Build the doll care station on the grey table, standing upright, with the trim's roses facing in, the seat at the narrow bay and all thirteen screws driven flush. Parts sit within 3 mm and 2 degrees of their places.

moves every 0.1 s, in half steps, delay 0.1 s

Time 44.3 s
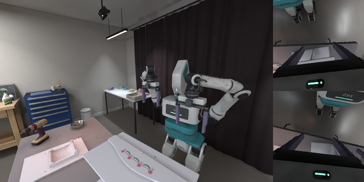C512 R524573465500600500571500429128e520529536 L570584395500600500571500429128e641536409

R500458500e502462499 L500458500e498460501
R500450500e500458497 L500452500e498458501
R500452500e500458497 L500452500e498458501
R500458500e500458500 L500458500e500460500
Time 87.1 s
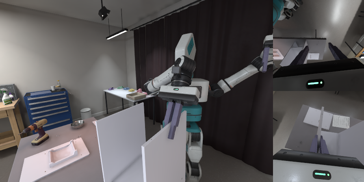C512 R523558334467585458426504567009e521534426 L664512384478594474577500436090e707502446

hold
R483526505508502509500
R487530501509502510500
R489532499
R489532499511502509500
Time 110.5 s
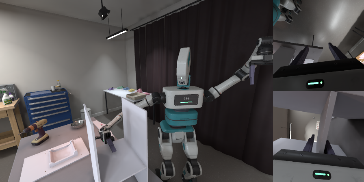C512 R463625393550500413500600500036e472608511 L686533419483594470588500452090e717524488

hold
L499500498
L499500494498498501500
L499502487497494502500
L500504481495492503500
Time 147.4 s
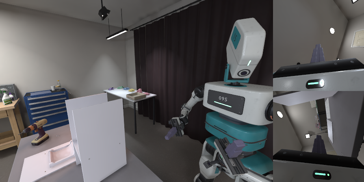C512 R539612407433507426531593482000e617609524 L578563330472420447506554416000e655621318

B565503542
B562502540
B557502537
B551502533
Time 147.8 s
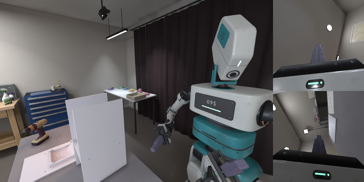C512 R514612381444507418533593486000e576609508 L563563311479420444517554417000e641621309

B544501528
B537501524
B528501519
R500498502 L500500502 B519500512
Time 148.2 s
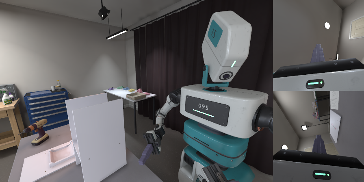C512 R499612362451507413534593489000e549609494 L554563296484420442524554419000e632621302

R503498504 B509500506
hold
hold
hold
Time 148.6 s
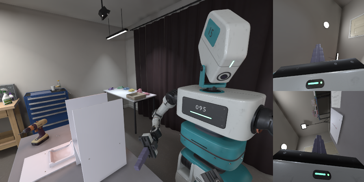C512 R495612357453507412534593490000e543609490 L552563292486420442526554420000e630621300

hold
L500500500
hold
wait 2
R500504500 L500504500
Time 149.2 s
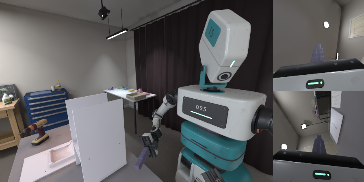C512 R495612357453507412534593490000e543609490 L552563292486420442526554420000e630621300

R500514500e500514500 L500514500e500514500
R500528500e498528500 L500528500e500530500
R500540500e500540500 L500538500e500540500
R500548500e506544499 L500548500e500542502
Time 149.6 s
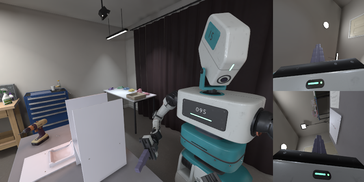C512 R495618357453507412534593490000e543615490 L552569292486420442526554420000e630627300

R500552500e508546499 L500552500e500542502
R500544500e504542499 L500544500e500542500
R500538500e500540500 L500540500e500542500
R500538500e498540500 L500538500e500540500
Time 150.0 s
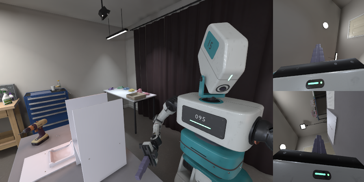C512 R495627357453507412534593490000e545622490 L552578292486420442526554420000e630634300

R500540500e498540500 L500540500e500540500
R500540500e498540500 L500538500e500540500
R500540500e500540500 L500540500e500540500
R500540500e500540500 L500540500e500540500
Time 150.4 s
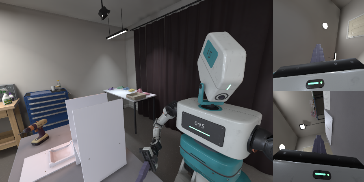C512 R495636357453507412534593490000e544631490 L552587292486420442526554420000e630643300

R500542500e500540500 L500542500e500540500
R500540500e500540500 L500540500e500540500
R500534500e496538501 L500534500e498540500
R500524500e488532504 L500524500e497538496
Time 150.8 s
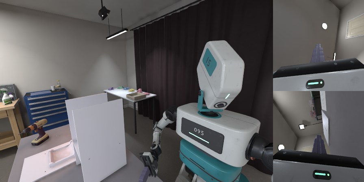C512 R495645357453507412534593490000e545640490 L552596292486420442526554420000e630651300

R500512500e490518503 L500512500e498522498
hold
L500500500
hold
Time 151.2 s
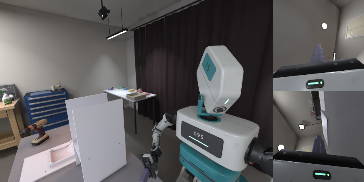C512 R495647357453507412534593490000e543644490 L552598292486420442526554420000e630657300

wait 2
E486501
E458502
E425503
E399503
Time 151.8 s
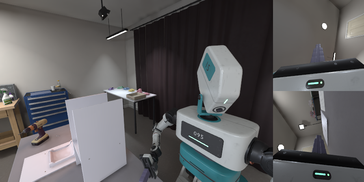C512 R495647357453507412534593490000e543644490 L552598292486420442526554420000e630656300

E390504
E401503
E430502
hold
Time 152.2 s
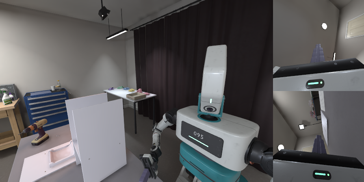C512 R495647357453507412534593490000e543644490 L552598292486420442526554420000e630656300

hold
hold
hold
hold
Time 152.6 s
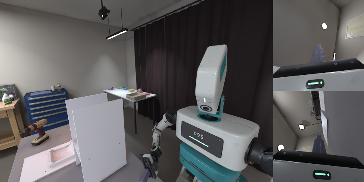C512 R495647357453507412534593490000e543644490 L552598292486420442526554420000e630656300

hold
R502500496501500501500 L496500501499498499500
R505502479507498507500 L476492507488492487500
R505506459515498513500 L453484512477484475500
R504508444524496519500 L430480517464476465500
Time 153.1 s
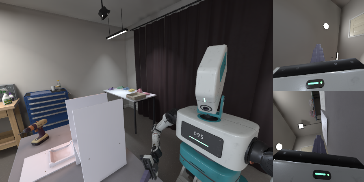C512 R496647353453510412529596495000e537645487 L547596294482417448536544417000e628656299

R506510434526494522500 L412480521456470457500
R504510429529494525500 L405486519453466454500e480480467
R503510428529494525500 L405494513450464454500
R497510428529494525500 L405504508450462454500
